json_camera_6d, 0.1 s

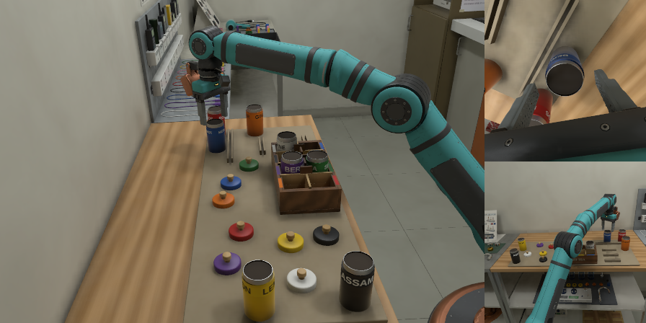R -86 -137 1327, 5 88 47, -69 37 -62, 76. Camera 1466, -5 -88 -47
{"arm": {"position": [-0.086, -0.137, 1.327], "rotation": [0.718, 0.290, -0.633, -0.694, 0.367, -0.619], "gripper": 0.076}}

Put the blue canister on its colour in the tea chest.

{"arm": {"position": [-0.085, -0.126, 1.332], "rotation": [0.718, 0.291, -0.632, -0.694, 0.367, -0.619], "gripper": 0.076}}
